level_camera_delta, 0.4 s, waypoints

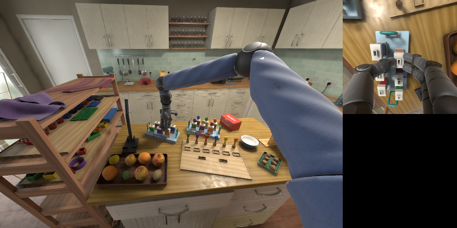R -33 530 706, 2 100 1, -41 2 -91, 17, tips 0 -22 175, 15 17 178, -15 19 177. Base. Head -5 30. Camera 641, 0 50 87, 100 0 0

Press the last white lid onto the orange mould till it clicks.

R501515499499500500488t500503500i500496499m500498500 B500500500 E501500
